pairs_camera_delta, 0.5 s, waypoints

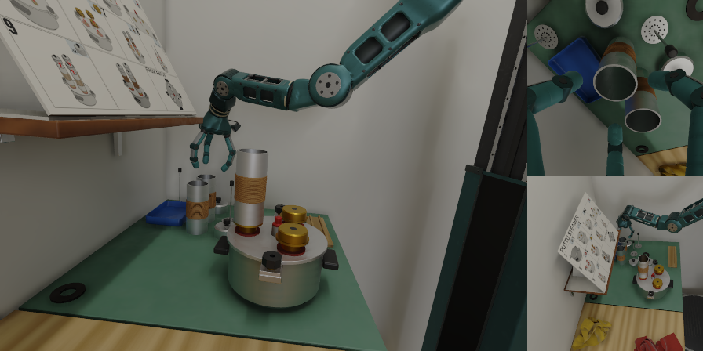R -165 -37 815, -21 96 20, 39 26 -88, 78, tips 0 -47 152, 41 24 152, -41 23 153. Base. Camera 341, 7 -97 -22

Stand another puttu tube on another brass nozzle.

position x=-10 y=+52 z=+11 rotation rx=+0.5 ry=+0.4 rz=+0.5 grip=+1 thumb thumb_x=+0 thumb_y=+0 thumb_z=+0 index index_x=+0 index_y=+0 index_z=+0 middle middle_x=+0 middle_y=+0 middle_z=+0 | base forward=+0 left=+0 turn_left=+0.0
